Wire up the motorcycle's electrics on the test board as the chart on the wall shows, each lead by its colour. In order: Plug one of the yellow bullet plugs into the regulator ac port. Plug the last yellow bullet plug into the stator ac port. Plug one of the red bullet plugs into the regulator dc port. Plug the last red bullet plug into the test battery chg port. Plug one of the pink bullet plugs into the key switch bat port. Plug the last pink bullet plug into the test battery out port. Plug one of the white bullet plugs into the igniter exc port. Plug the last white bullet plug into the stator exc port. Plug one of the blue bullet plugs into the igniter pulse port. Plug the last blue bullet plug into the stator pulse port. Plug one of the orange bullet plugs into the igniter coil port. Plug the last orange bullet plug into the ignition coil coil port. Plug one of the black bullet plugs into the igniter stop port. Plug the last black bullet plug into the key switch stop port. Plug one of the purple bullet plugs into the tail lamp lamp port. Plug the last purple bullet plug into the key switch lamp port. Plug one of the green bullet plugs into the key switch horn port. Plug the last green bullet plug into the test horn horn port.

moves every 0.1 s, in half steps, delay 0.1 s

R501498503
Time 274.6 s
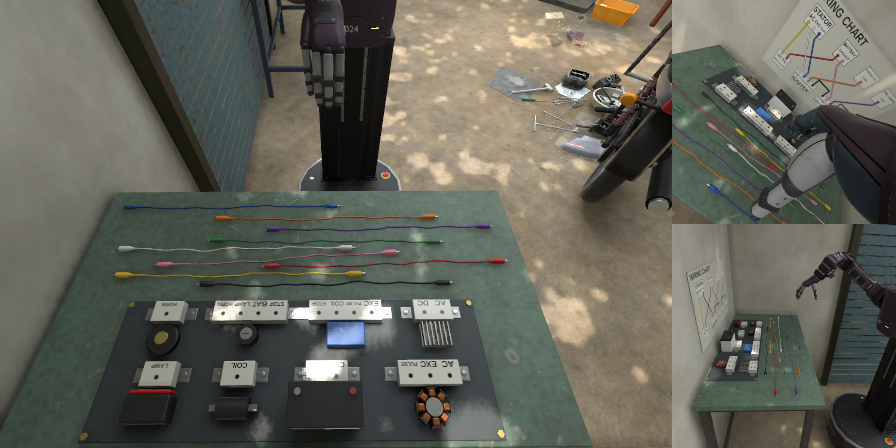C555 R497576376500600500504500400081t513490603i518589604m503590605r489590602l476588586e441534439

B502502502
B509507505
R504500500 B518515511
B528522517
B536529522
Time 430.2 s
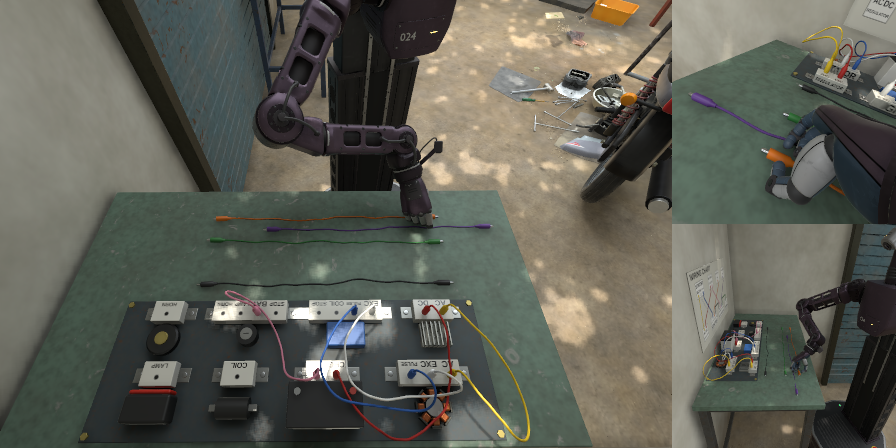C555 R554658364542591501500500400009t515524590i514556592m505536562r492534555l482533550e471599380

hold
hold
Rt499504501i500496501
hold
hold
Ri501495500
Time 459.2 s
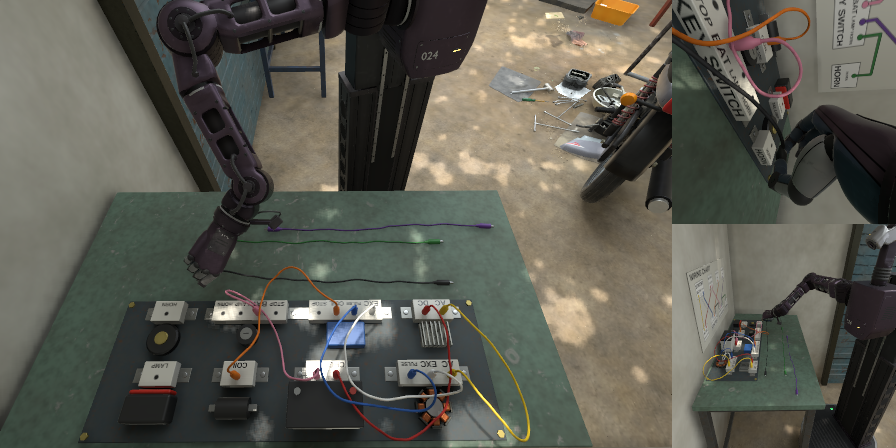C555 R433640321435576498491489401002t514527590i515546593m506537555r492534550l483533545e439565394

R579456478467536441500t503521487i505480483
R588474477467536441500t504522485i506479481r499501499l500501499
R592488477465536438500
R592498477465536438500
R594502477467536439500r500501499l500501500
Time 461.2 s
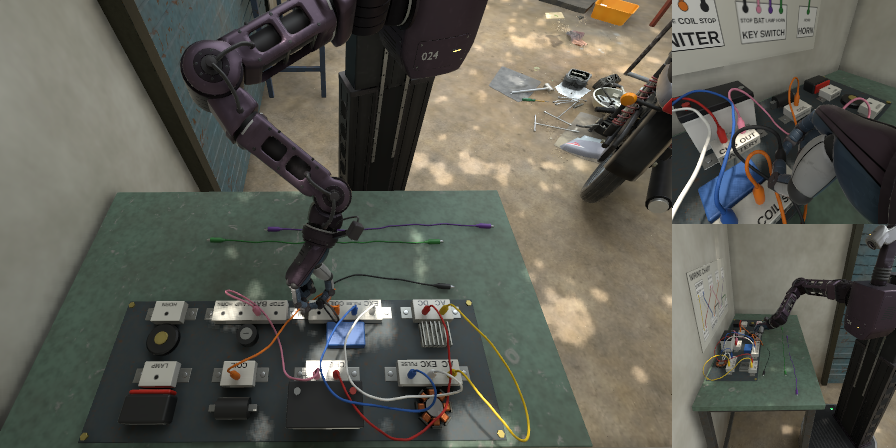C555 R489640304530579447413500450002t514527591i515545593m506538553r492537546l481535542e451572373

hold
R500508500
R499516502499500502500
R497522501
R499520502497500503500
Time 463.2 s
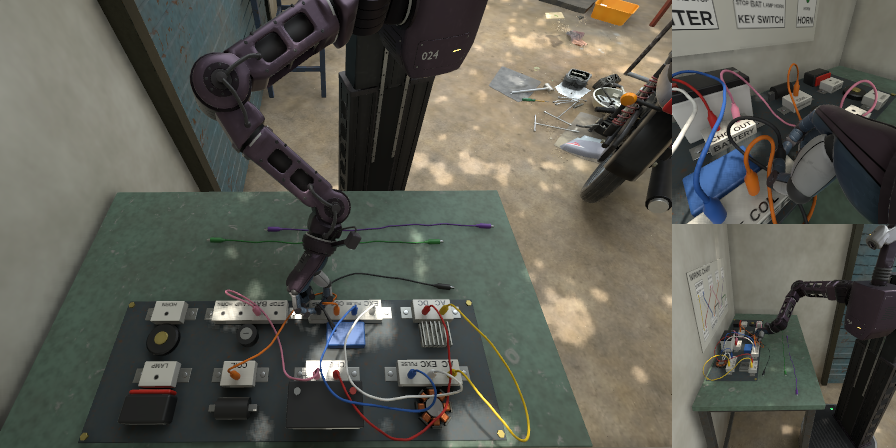C555 R488648304529578445413498451002t516527591i516545593m506538553r492537547l481535543e453576372

R504520501
R504522501e504516500
R504524501e504518501
hold
hold
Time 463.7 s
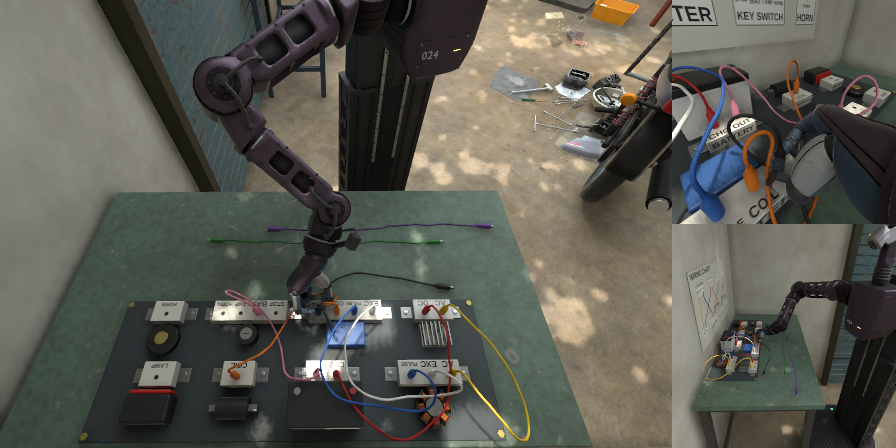C555 R489650304529578445413497451002t517527591i516545592m506538553r492537547l481535543e453578372

hold
R504504501
R502496501
R502494501
R502494501
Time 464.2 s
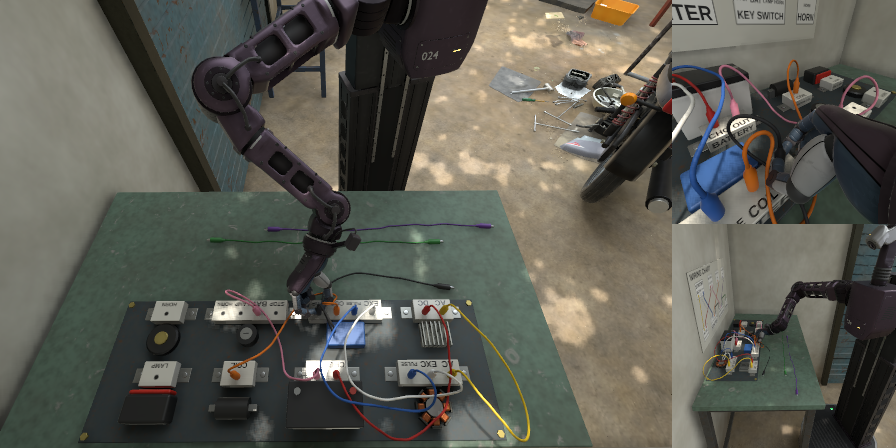C555 R489649304529579445413498451002t517527592i516545593m506538553r492537547l481535543e453578372

Rt501522486i505480484
hold
Rt502524483i506478481
Rt502525483
R502498501t501519489i504484487m500500502r500499501l501499502
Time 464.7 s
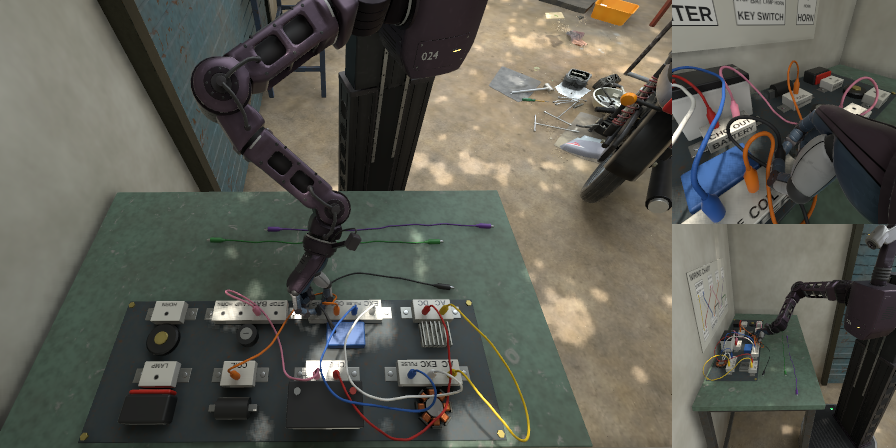C555 R489649304529579445413498451002t516527592i515545593m506538553r492537547l481535543e453578372

R502500501t500507496i501497495m500500505r500498505l500499503
Rt499498498i499508498m499499509l501498506
R499496504t499496499i499510499l500499503
R494486511t499495500i499510500
R492472521502498501500i499505500m500500502r500500502l500500501
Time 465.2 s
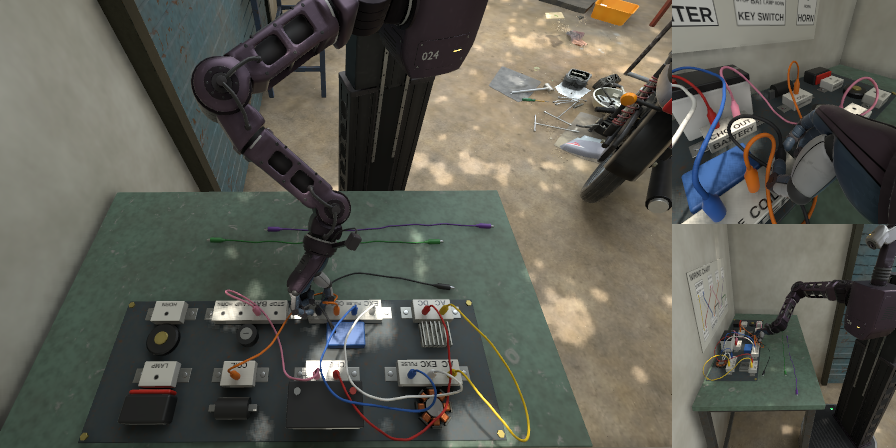C555 R489649304529578445413498451006t515526590i515552591m505536561r492535552l482533547e453578372

R500444534503490503500t500499500i500501500
R515422546502478505500i500499500
R552424543506460507500t500501500r500500502l500500501
R589440531507442509500i500499500
R614468515508432512500
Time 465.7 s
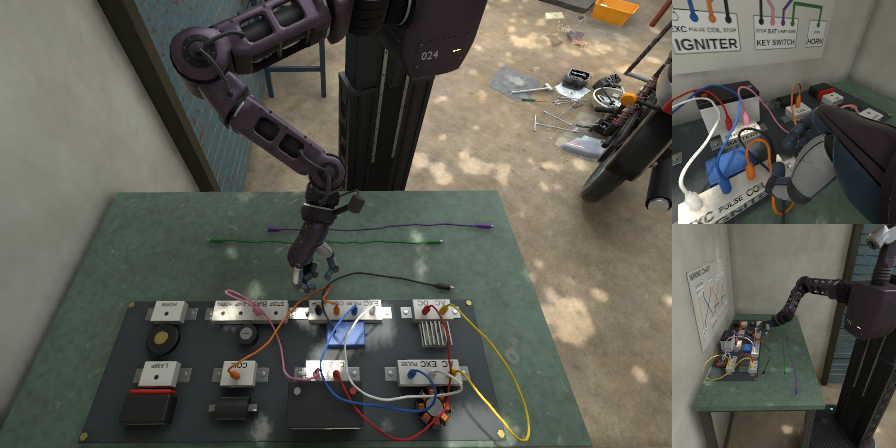C555 R494634313536581454424497435010t515523590i514556592m505536562r492535554l482533549e446571380

R622490505508428512500r500499501l501499501
R627504503510426512500e533504452
R626510506510428512500e542502443
R622516511508434512500
R615520513507440511500
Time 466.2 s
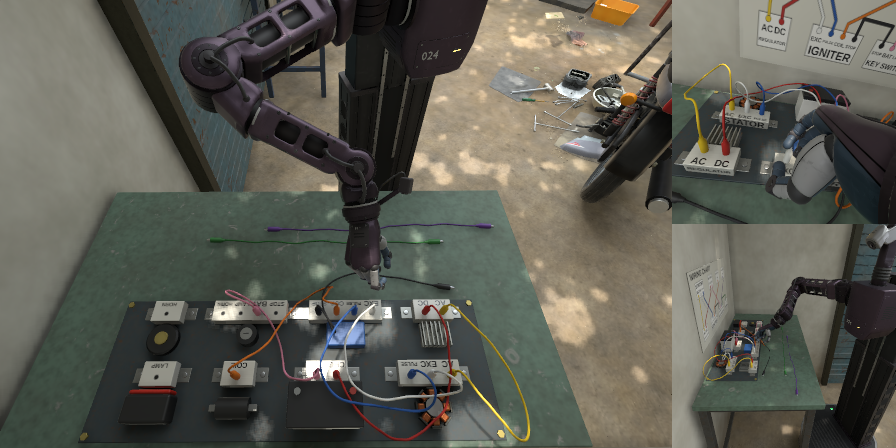C555 R523633316545588486474497403009t515524591i514556592m505536562r492534556l482532550e451571372

R591518513505456508500
R561512508505472504500
R531506507
R511502504500496500500
hold
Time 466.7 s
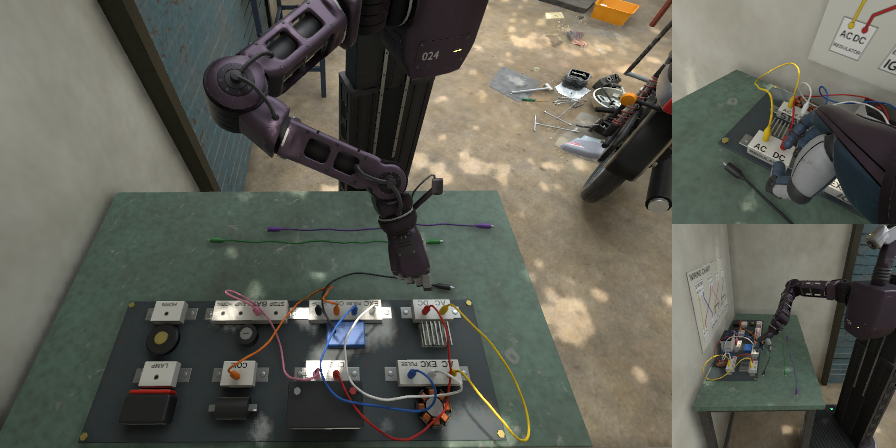C555 R540637318542591501502501400009t515524591i514556592m505536562r492534556l482532550e461573362

hold
R502498501
R506502502500504500500
R514510503500514500500
R524520505500530500500
R534530506500550500500e558536464
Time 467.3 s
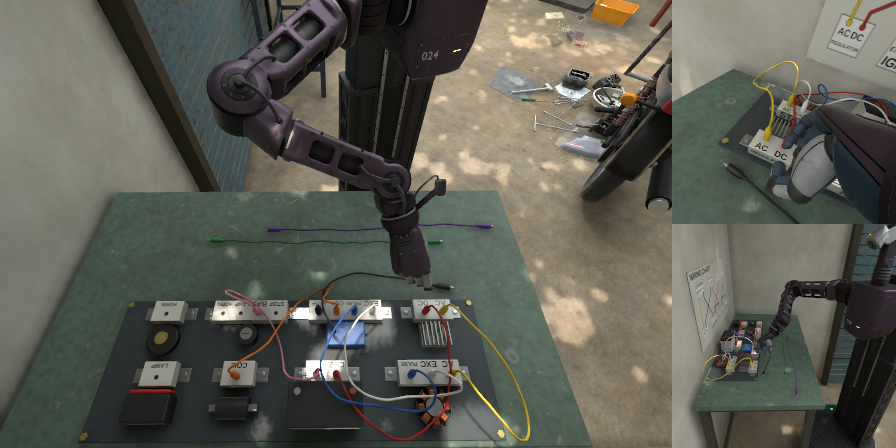C555 R541638319542591499496500400009t515524591i514556592m505536562r492534556l482532550e462574361

R538534508500560500500e572546461
R535534504497558501500e577548465
R532532506499554502500e582528462
R531540507500548500500e609482447
R536552507500542500500e633454441
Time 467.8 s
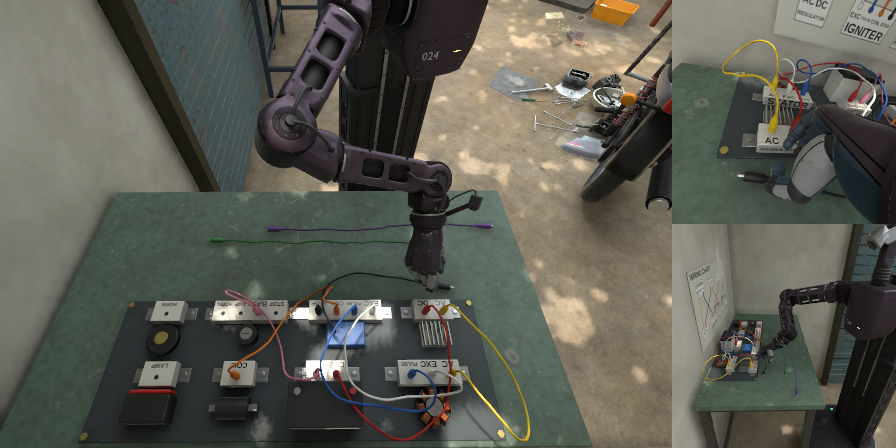C555 R549646319538591480452501412009t515524591i514556592m505536562r492534556l482532550e479583353

R529556502499532502500e618468459
R517546500499518502500e570496483
R506534502
R499524502
R500516504
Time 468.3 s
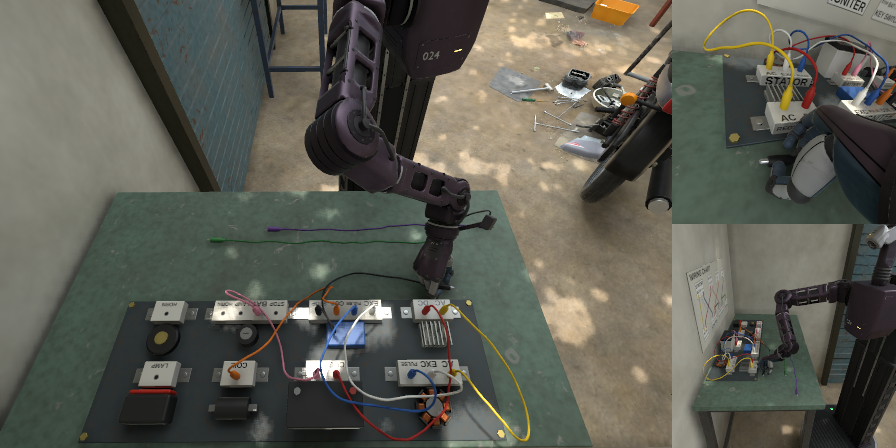C555 R553657319533591473437500423009t515524591i514556592m505536562r492534556l482532550e500579345

hold
hold
hold
Rt500504500i501495500
hold
hold
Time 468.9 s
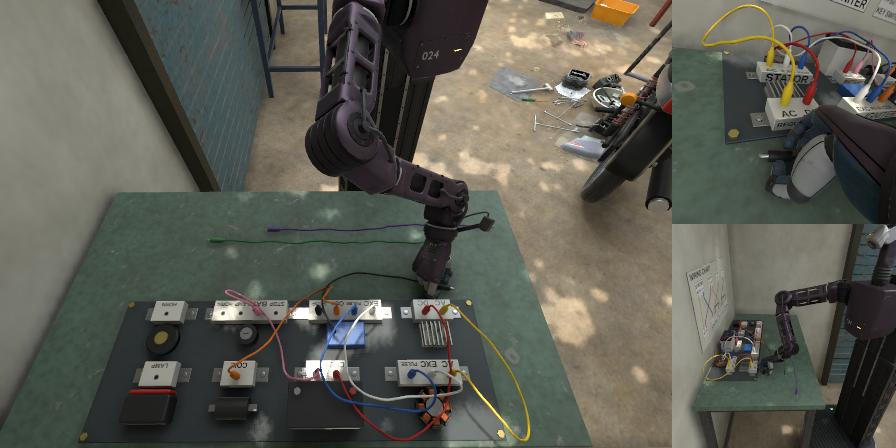C555 R553659319533590473437500422008t515525590i515555591m505536562r492534556l482532550e501580345

Ri500496501
Ri500496501
Rt499497500i499500500
Rt500506497i501493496m500500499r500500499l500501499
Rt501515491i503486490m500500497r500500497l500500498
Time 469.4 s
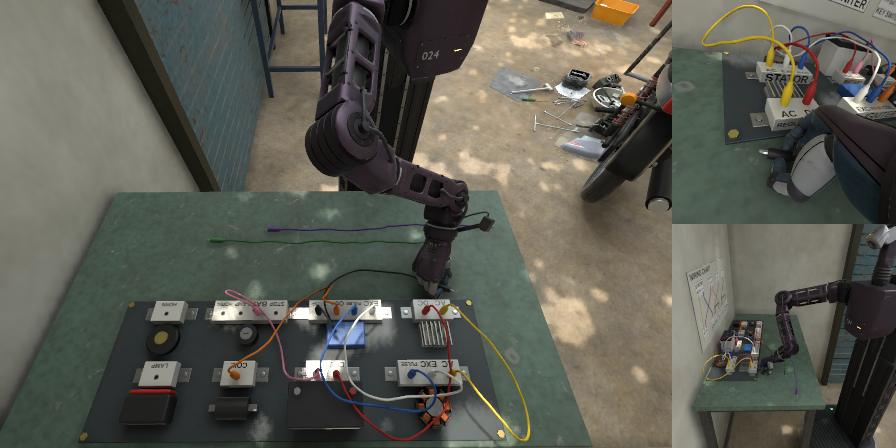C555 R553659319533590473437500422003t515527590i515550592m505536562r492534556l482532550e501580345

Rt502521487i504481486
Rt502518490i503485490m500500497l501500498
R500492500t502516492i503486492m500500497r500500498l501501498
R500478500t502517491i503484491r500500498
R498454499500494504500i503485491m500500497r500500498l500500498
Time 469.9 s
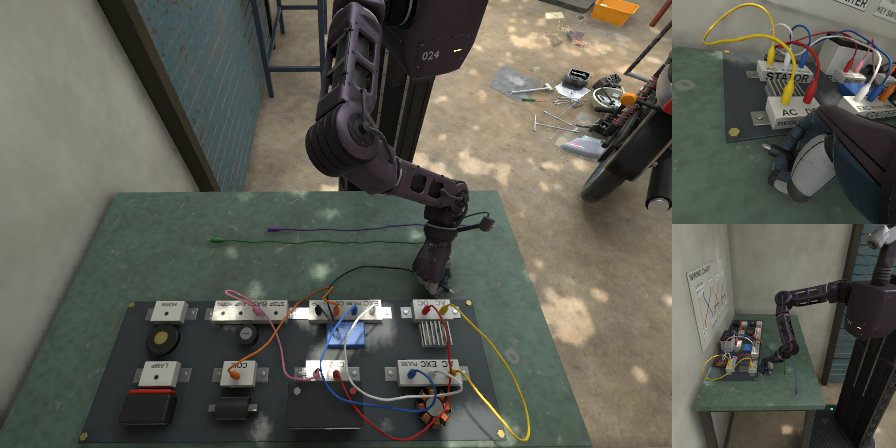C555 R553659319533591474437500422000t516530589i516547590m505536558r492534552l483533547e500580345

R492430499505482510500t501512493i503489493r500500498l500500498e472440494
R474412495510466519500t500509496i501492496m500500497r500500498e454412498
R454404491514448526500t500510495i502491495r500500498l500500498
R433412490511436534500t501512493i503489494m500500498r500501498l500501498
R414434489502430539500t502515491i503487492m500501499e390444544
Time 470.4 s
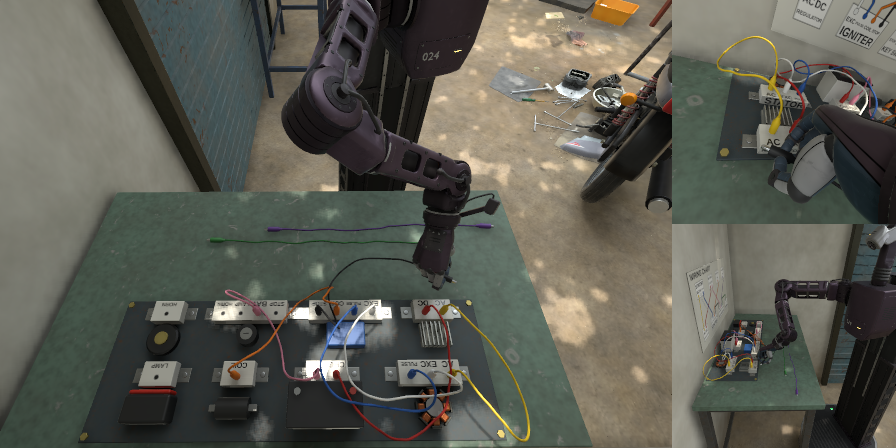C555 R548643318527595485454499411000t515529590i516547591m505536554r492534549l482533544e491565345

R404460490492430544500t502517489i503485490m500501499e380490558
R401480491483432547500t502519488i504483488m500501499r499501499l500501500e383528567
R400492493476436553500t502521486i504482486
R400496493471440555500
R400498493466444558500t503522485i505480486r500501499
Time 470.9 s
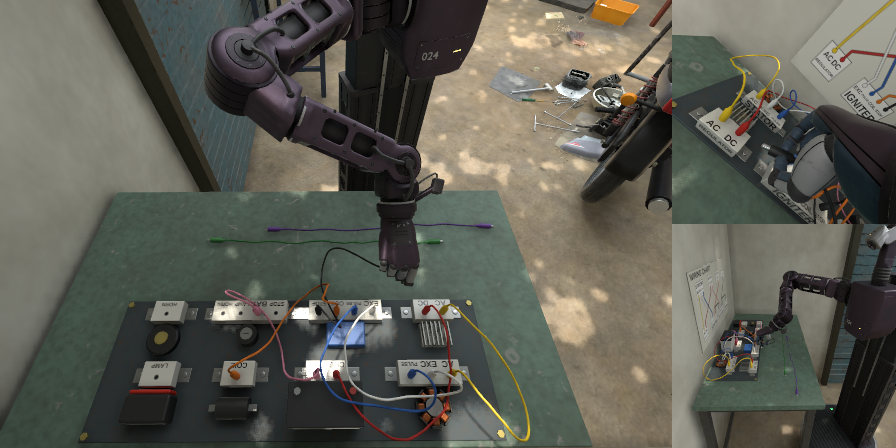C555 R527633316501599487507487401000t515529590i516547590m505538553r492535548l482535543e464561359

R400500493463448559500
R398500494462452561500
R398498494464456563500
R394500492464460563500
R390502491465462564500e453526587
